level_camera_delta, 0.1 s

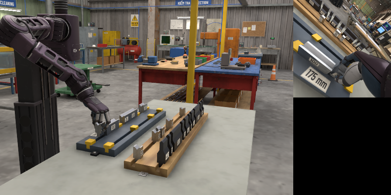R -166 336 980, -1 100 0, 92 0 -40, 21, tips 13 21 104, 21 54 105, 6 55 105, -8 35 47, -18 35 43. Base. Camera 404, 0 22 98, 100 -2 0

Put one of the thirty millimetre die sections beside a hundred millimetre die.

R501504502500500500485t502522492i498487496m499489495r500499501l500500500 B500500500
